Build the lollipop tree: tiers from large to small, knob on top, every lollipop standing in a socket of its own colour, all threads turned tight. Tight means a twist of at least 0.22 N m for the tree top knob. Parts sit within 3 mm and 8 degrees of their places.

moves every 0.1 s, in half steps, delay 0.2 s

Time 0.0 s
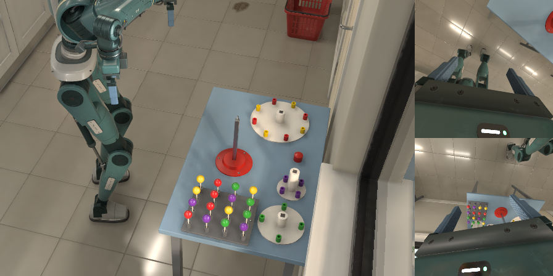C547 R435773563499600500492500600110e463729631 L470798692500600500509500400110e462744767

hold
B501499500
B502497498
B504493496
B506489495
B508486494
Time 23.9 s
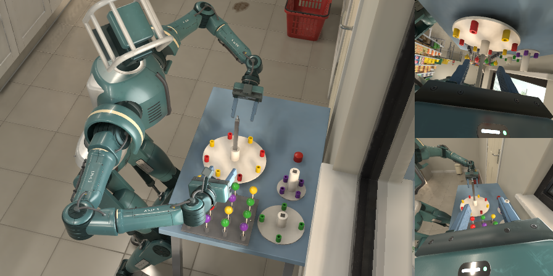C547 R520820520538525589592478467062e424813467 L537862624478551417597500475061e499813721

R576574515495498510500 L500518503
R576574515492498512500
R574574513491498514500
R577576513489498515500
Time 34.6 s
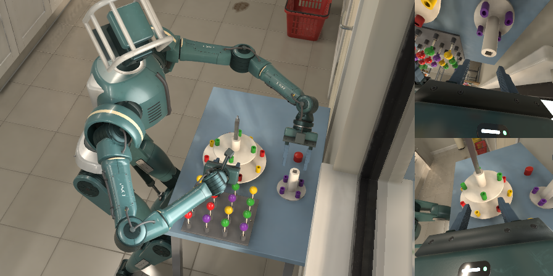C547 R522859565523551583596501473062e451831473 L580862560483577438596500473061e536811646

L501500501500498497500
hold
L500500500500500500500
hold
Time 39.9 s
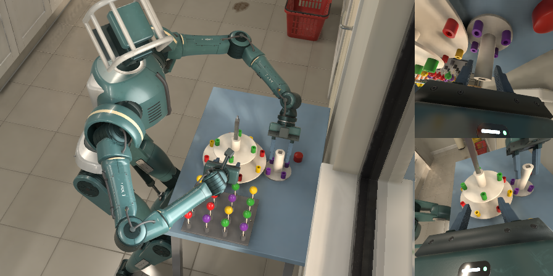C547 R522859565523551583596501473062e451831473 L569876582484577438597500474047e534814673

L500500500500500500466
L500496500
L500478500
L497454500
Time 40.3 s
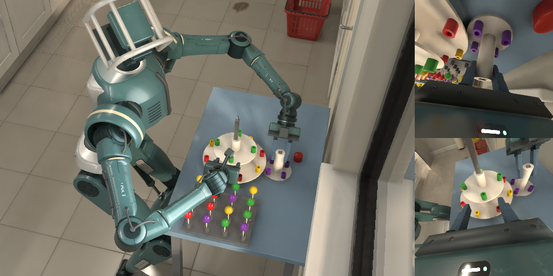C547 R522859565523551583596501473062e451831473 L569876582484577438597500474033e534814673

L490430501
L481412506500498500500
R499498501499500499500 L476374503
L471366507498498504500
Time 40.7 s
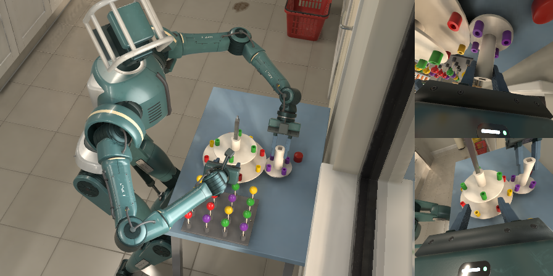C547 R523859565522551583596501473062e451831473 L567869583485578439597498474036e533808677

L465402513503498506500e489446524
L467404508e486448523
L464402508500498503500e486450518
L461402508
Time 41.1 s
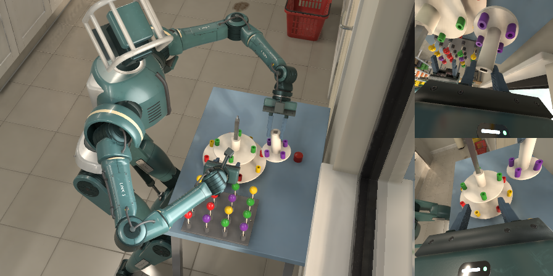C547 R523859565523552582596501473062e451831473 L562842584486577438597499477034e531795683

L458402511500498500500
L453406511500496500500
L444418513
L436434516
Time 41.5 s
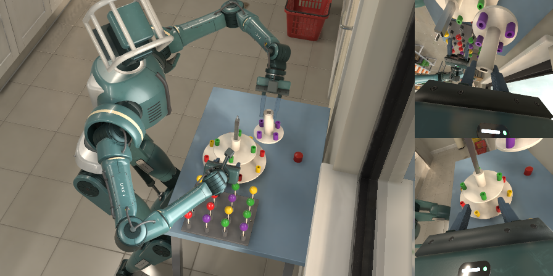C547 R522859565523552583596501473062e451831473 L553820586487577437598499478034e527785688

L430458518500498500500
L429484517
L441502513e480496529
L458512511e483496523
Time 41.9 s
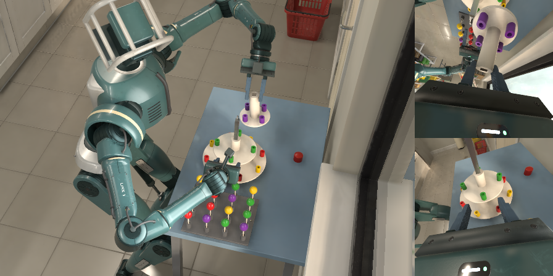C547 R522859565523552583596500473062e451831473 L538808590488577437598499481034e521781694

L477520505
L493522501
L500516500
R500500500 L500516500501500501500
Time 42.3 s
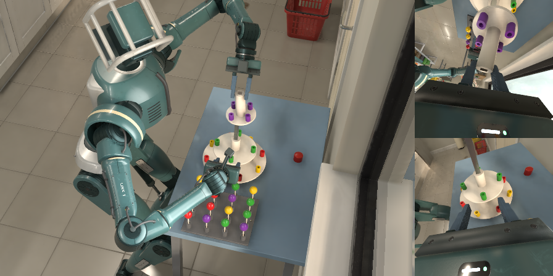C547 R522859565523552582596500473062e451831473 L530810591488576437598499480034e519781698

L500516500
hold
L500514500
L500506500
L500498500
L500490500
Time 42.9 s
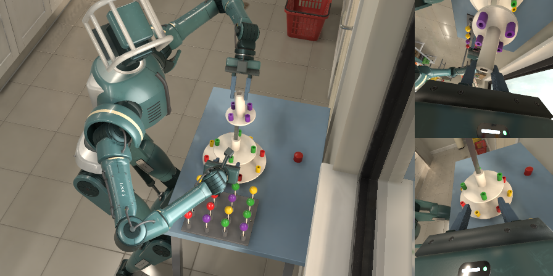C547 R522859565523552582596500473062e451831473 L530810591488576436598499481034e519781698

L500484500
L500488500
hold
hold
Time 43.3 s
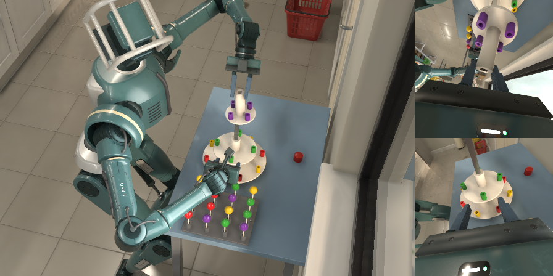C547 R522859565523552582596500473062e451831473 L530808591488577437598500481034e519780697

hold
L499500499498506507500
L497500497498510513500
L497508497499510514500
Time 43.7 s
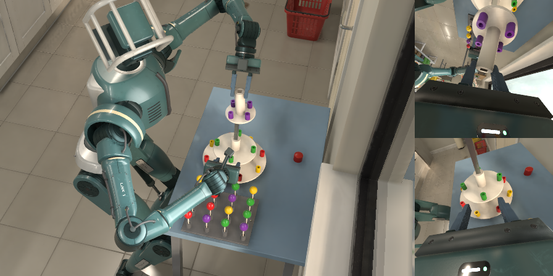C547 R522859565523552582596500473062e451831473 L530808591485576437598502479034e520781697

L499516499501508510500
L499524499
L500528500
L499528501
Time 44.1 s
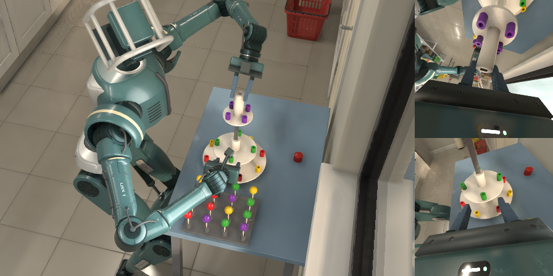C547 R522859565523552582596500473062e451831473 L530811591476575438596509473034e522784695

L499524501
L501522501
L501518501
L500510500
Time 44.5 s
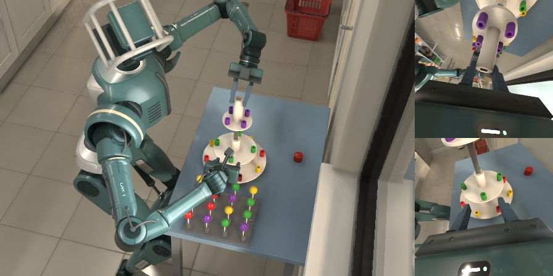C547 R522859565523552582596500473062e451831473 L530817591476575438596509473034e522786696

hold
hold
L500500500
L500504500
L500520500
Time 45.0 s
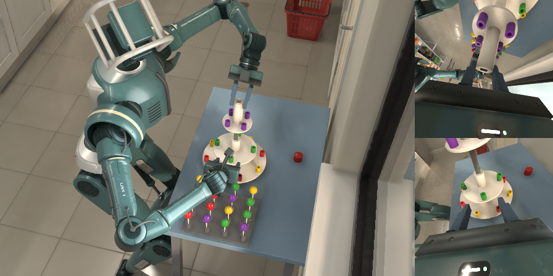C547 R522859565523552582596500473062e451831473 L530818591476575438596509473034e522787696

L500540500e500512506
L500556500e501518504
L500562500e503520503
L500560500
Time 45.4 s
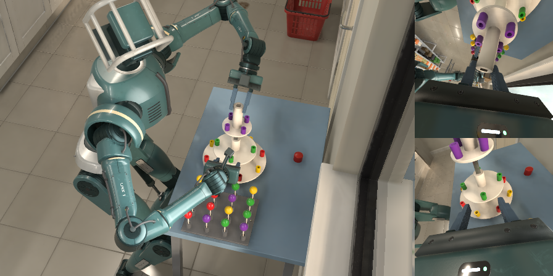C547 R522859565523552582596500473062e451831473 L530826591476575438596509473034e522789697

L500548500
L500534500
L499524501
hold
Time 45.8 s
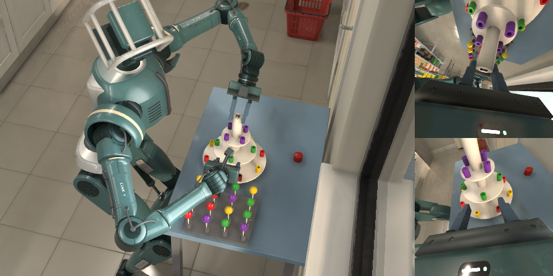C547 R522859565523552582596500473062e451831473 L529837591476575438596509473034e523794697

L500504500
hold
hold
L500504500501502501500
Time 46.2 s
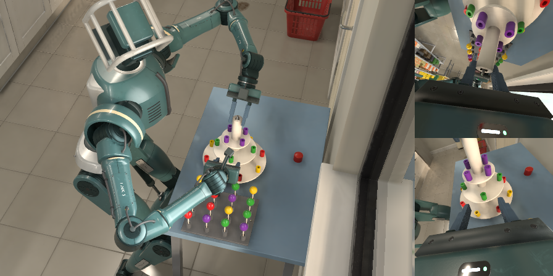C547 R522859565523552582596500473062e451830473 L529838591476574438596508473034e523794697

L500504500501504501500
hold
hold
L500504500500500500511
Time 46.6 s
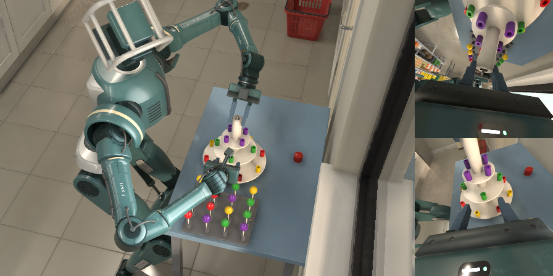C547 R522859565523552582596500473062e451831473 L529838591475575438596508472034e523794697

L501500501500500500528
L504484510
L509466522
L511454530
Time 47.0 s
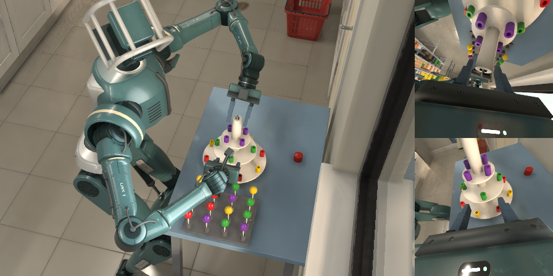C547 R522859565523552582596501473062e451831473 L530837592475575438596508472056e523794698

L514448533
L513456529501500501500
L513468523506500500500
L528496513509500498500
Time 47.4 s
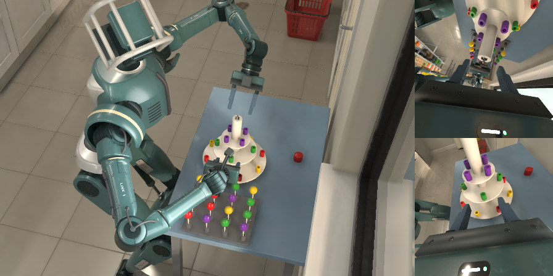C547 R522859565523552582596500473062e451831473 L533827598475575438596509472062e519792702

L545524505513498496500e514490479
L565550503519496497500e523492466
L579564501524496494500
L584574499529494493500
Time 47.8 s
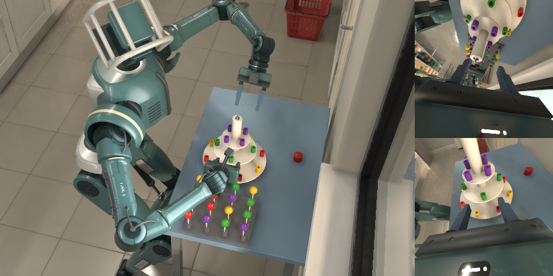C547 R522859565523552582596500473062e451831473 L542831601478581446596509474062e522790698

L582574498530494491500
L582574498530494489500
L584574497532492487500
L582576498530492489500
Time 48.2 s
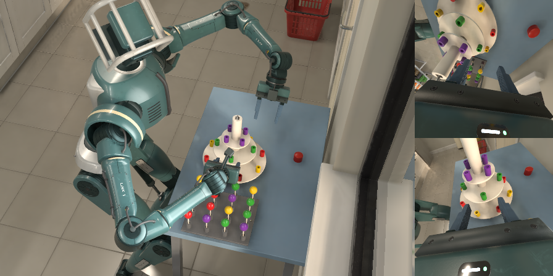C547 R522859565523552582596500473062e451831473 L561847600485592464598508480062e530791683

L582576498530492489500
L581576499530494489500
L577572498526494490500
L564564499520494490500
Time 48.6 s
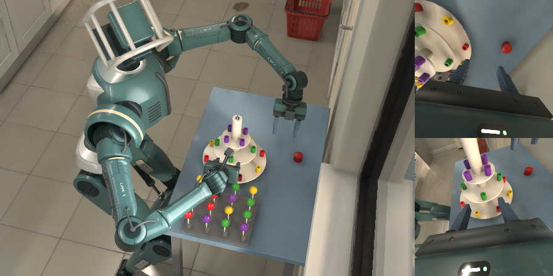C547 R522859565523552582596500473062e451831473 L579864600493599486599505486062e535795665

L550554498516496491500
L534542499512498492500
L520530498507498496500
L510516499
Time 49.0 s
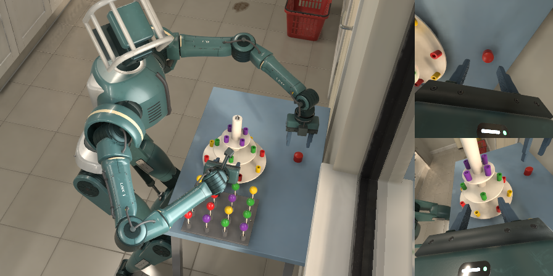C547 R522859565523552582596500473062e451831473 L590876600499600499599501490062e536803650

L501506499
hold
hold
L500518500
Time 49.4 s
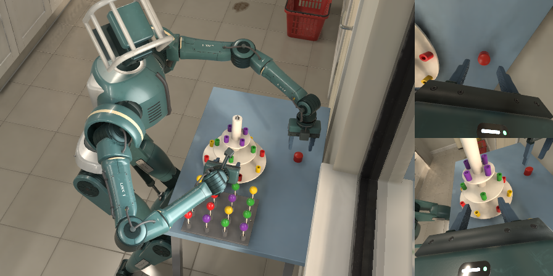C547 R522859565523552582596500473062e451831473 L591878600500600501600500490062e536804648

L500538500
L500552500
L500552500501500499491
L500542500
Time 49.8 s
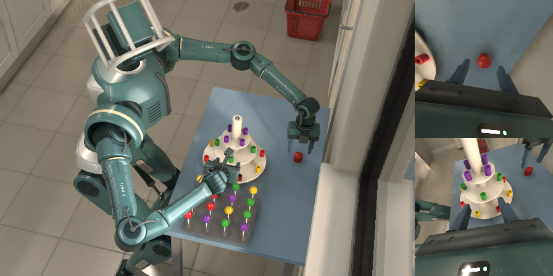C547 R522859565523552582596500473062e451831473 L591885600500600500600500490062e536809646

L500528500
L500514500500500500494
hold
hold
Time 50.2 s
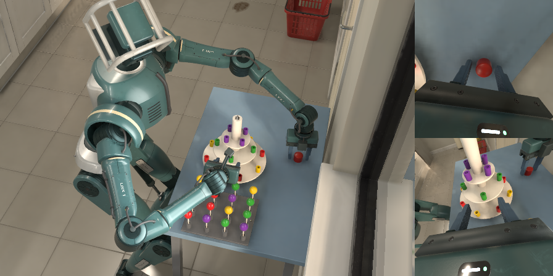C547 R522859565523552582596500473062e451831473 L591891600500600501600500490047e535813644

L500500500500500500491
L500500500
L500500500500500500491
hold
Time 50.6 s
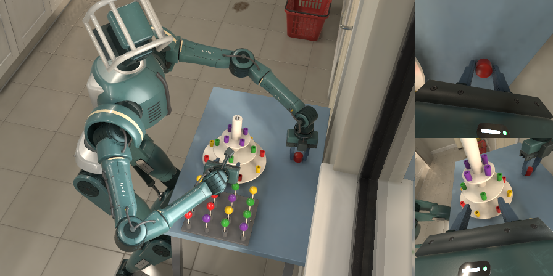C547 R522859565523552582596500473062e451831473 L591891600500600501600500490038e535813644

L500500500500500500491
hold
L500496500
L500480500
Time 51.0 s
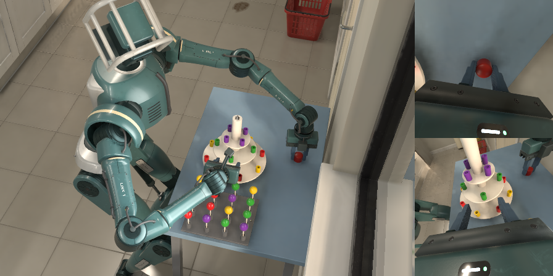C547 R522859565523552582596500473062e451831473 L591891600500600501600500490033e535813644

L497462500500496500500
L487450498499492501500e503456524
L475444499499488501500
L458434498500480500500
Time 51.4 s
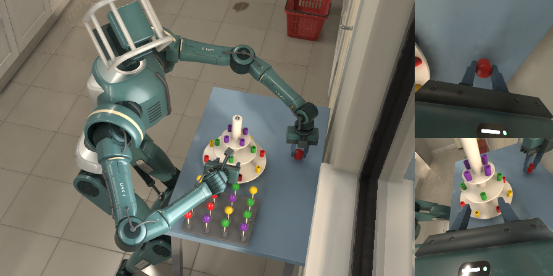C547 R522859565523552582596500473062e451831473 L590884600500600501600500493032e536807647

L442422496500474500500
L435420494500472500500
L432420494501470501500
L432422494501470501500
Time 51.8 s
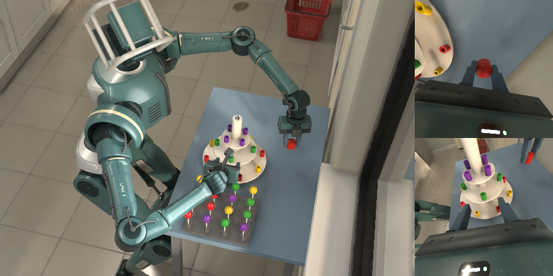C547 R522859565523552583596500473062e451831473 L578868599501600500599499511032e536793658

L432420494499468501500
L431422496500468503500
L429422494501468501500
L429426494501468501500e477442516
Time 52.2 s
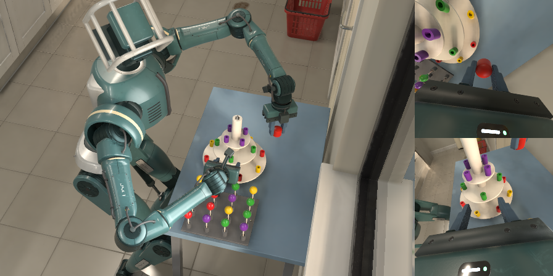C547 R522859565523552582596500473062e451831473 L563851598500600500594500535032e532781664

L427426494500468500500
L424428494500470500500
L427434494500472503500
L431446493500476503500
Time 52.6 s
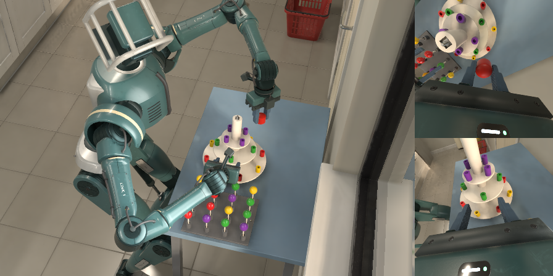C547 R522859565523552582596500473062e451830473 L547835596501600500583499556032e527768668

L438462494500482500500
L449478495500486500500
L463494498501490501500
L482510498501494501500
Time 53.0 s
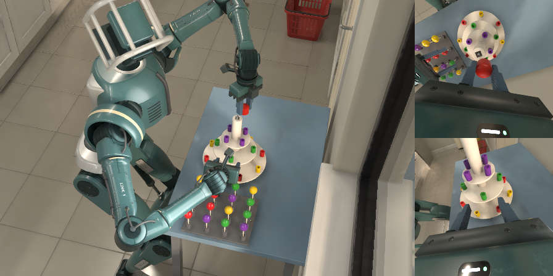C547 R522859565523552582596500473062e451830473 L533825595500600500574500568032e522762669

L493518498499496501500
L500514500
hold
hold
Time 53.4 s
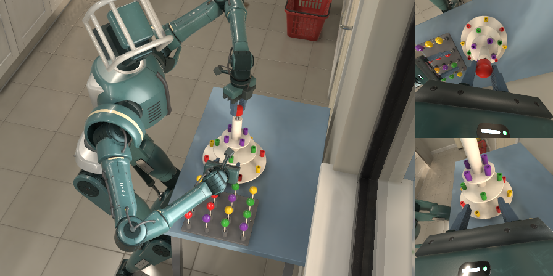C547 R522859565523552582596500473062e451830473 L531828595499600500571501570032e523762669

hold
L500508500
L500514500
L500516500e499498496
L500516500e499498496
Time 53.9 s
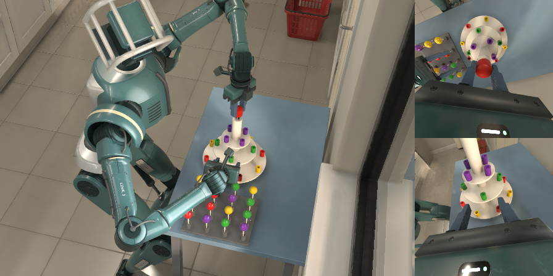C547 R522859565523552582596500473062e451830473 L531830595499600500571501570032e523763669

L500514500e503504497
L501514499500506500500
L500508500500544500500
L500504500500586500500
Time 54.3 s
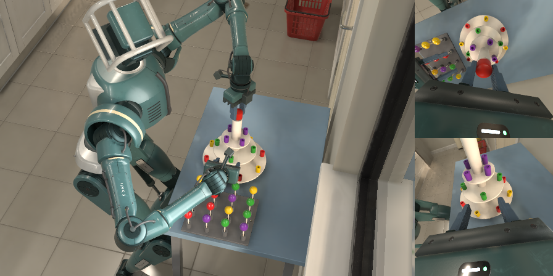C547 R522859565523552582596500473062e451830473 L531833595499600500573501569032e523763668

L500504500500604500500
L500504500500608500500e513524505
L500504500500608500500
L500504500500610500500
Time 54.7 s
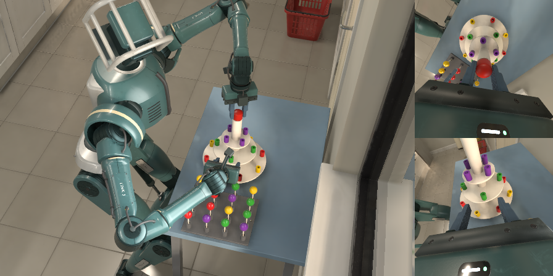C547 R522859565523552582596500473062e451830473 L531833595500600500600500504032e526768669

L501504501500608500500e510524505
L501504501500608500500
L501504501500608500500
L501504501499608501500e508522503
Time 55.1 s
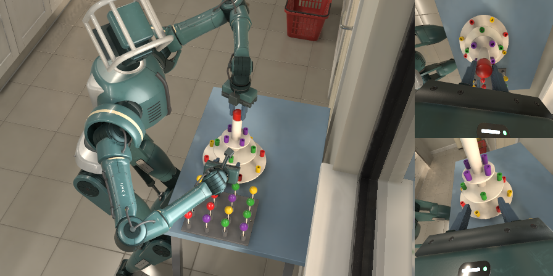C547 R522859565523552582596500473062e451831473 L531833595500600500571500430032e529774670

L501504501499608501500
L501504501500610500500
L501504501500610500500e507520502
L501502501500610500500
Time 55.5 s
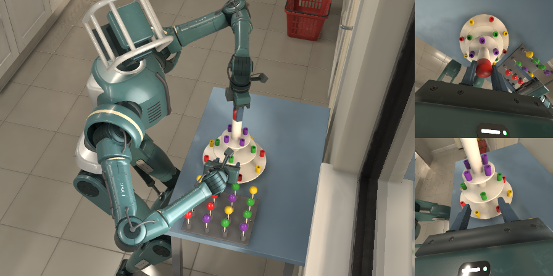C547 R522859565523552582596500473062e451831473 L531833595500600500498500400032e531779670

L501502501500608500500
L501502501500608500500
L501502501500608500500e506518500
L501502501500602500500
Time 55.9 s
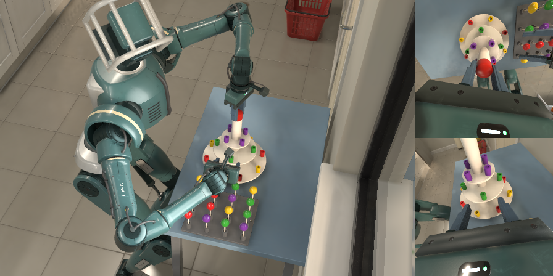C547 R522859565523552582596500473062e451831473 L531833595500600500426500433032e532783670

L501502501500564500500
hold
hold
L501502501500500500500
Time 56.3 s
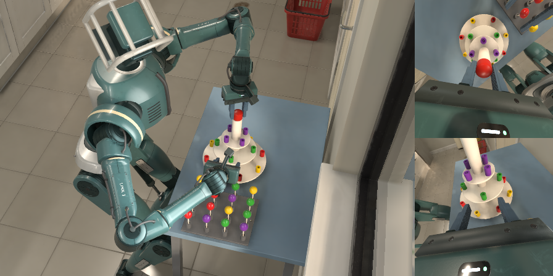C547 R522859565523552582596500473062e451831473 L531833595500600500403500476032e533785669

hold
L501502501500492500512
L501502501500456500500e497490503
L500502500500416500500
L499500499500398500500
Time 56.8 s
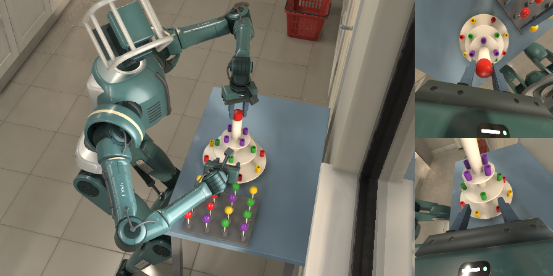C547 R522859565523552582596500473062e451831473 L531833595500600500407500463044e533784669

L500500500500396500500e494482503
L500498500500396500500
L500498500500396500500
L500500500500396500500e491478502
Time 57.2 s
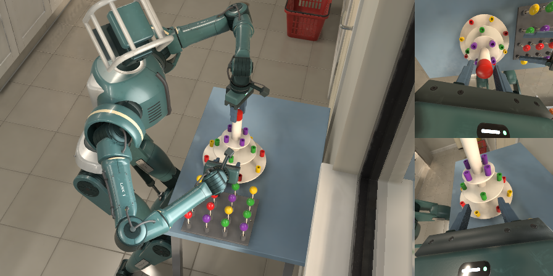C547 R522859565523552582596500473062e451831473 L531833595500600500461500408044e531781670

L500500500500396500500
L499500499500396500500
L500500500500396500500
L500500500500396500500e490476501
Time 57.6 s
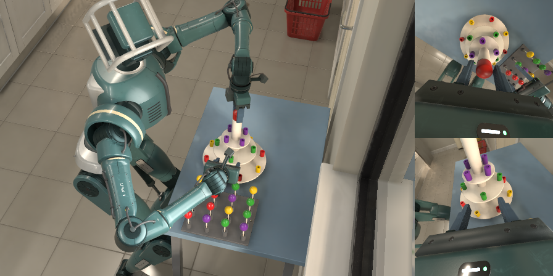C547 R522859565523552582596500473062e451831473 L531833595500600500537500407044e530776670

L500500500500396500500
L500500500500398500500
L500500500500398500500
L500500500501394499500e487472495
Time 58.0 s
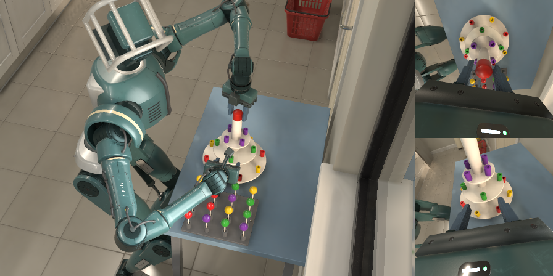C547 R522859565523552582596500473062e451831473 L531833595499600500592501461044e528772670

L499500499501396499500
L500500500500398500500
L500500500499396499500e485474498
L500500500500396500500
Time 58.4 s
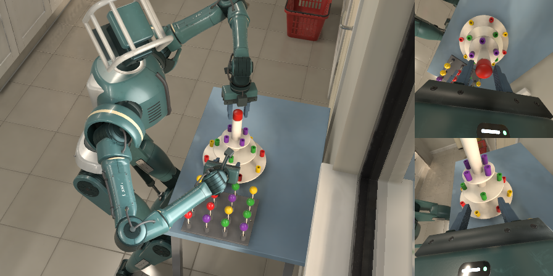C547 R522859565523552582596500473062e451831473 L531833595499600500592501538044e525767669

L499498499500396500500
L501500499500396500500e482470492
L500500500500396500500
L500500500500396500500
